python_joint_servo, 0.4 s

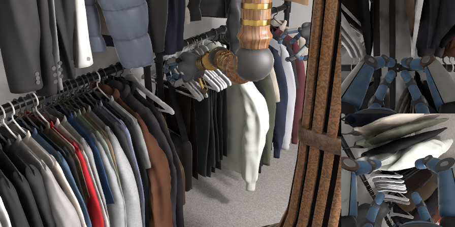R joints -50 -65 33 107 -29 -8 -47, 372 -530 1022, 76 0 -65, -32 87 -38, 109, tips 0 -64 179, 64 0 179, 0 64 179, -64 0 179. L joints -53 -12 13 91 -62 -41 32, 620 33 1024, 91 0 -41, -29 71 -64, 27, tips 0 23 178, 23 0 178, 0 -23 178, -23 0 178. Torso joints 722. Camera -543 1227 1636, 63 -64 -43, -73 -68 -5
right.servo_j([-0.878, -1.139, 0.570, 1.874, -0.500, -0.146, -0.824])
right.gripper.move(0.109)
right.move_thumb(0.000, -0.064, 0.179)
right.move_index(0.064, 0.000, 0.179)
right.move_middle(0.000, 0.064, 0.179)
right.move_ring(-0.064, 0.000, 0.179)
left.servo_j([-0.931, -0.210, 0.227, 1.596, -1.083, -0.709, 0.562])
left.gripper.move(0.027)
left.move_thumb(0.000, 0.023, 0.178)
left.move_index(0.023, 0.000, 0.178)
left.move_middle(0.000, -0.023, 0.178)
left.move_ring(-0.023, 0.000, 0.178)
torso.move(0.722)

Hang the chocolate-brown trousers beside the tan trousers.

right.servo_j([-0.879, -1.140, 0.570, 1.874, -0.500, -0.148, -0.824])
right.gripper.move(0.110)
right.move_index(0.065, 0.000, 0.179)
right.move_middle(0.000, 0.065, 0.179)
right.move_ring(-0.065, 0.000, 0.179)
left.servo_j([-0.962, -0.118, 0.148, 1.520, -1.111, -0.738, 0.567])
left.gripper.move(0.021)
left.move_thumb(0.000, 0.020, 0.177)
left.move_index(0.018, 0.000, 0.175)
left.move_middle(0.000, -0.019, 0.177)
left.move_ring(-0.019, 0.000, 0.177)
